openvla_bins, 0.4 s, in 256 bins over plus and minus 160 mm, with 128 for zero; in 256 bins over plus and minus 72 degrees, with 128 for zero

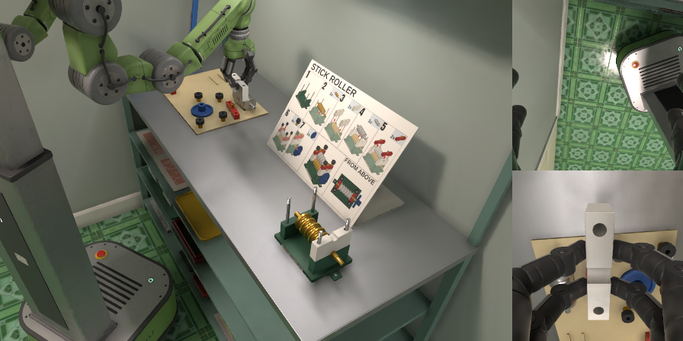R -54 -280 1346, -2 77 64, -89 28 -36, 13, tips 19 -13 146, 18 16 145, -18 15 146, -18 -14 146. L -595 -418 1482, -2 77 63, 63 50 -60, 126, tips 18 74 147, 18 -74 147, -18 -74 147, -18 74 147. Base. Camera 809, 2 -77 -63

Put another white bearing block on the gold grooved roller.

174 152 73 127 150 147 0 128 128 128 128 128 128 128 128 128 128 128 128 128 128 128 128 128 128 255 128 128 128 128 128 128 128 128 128 128 128 128 128 128 128
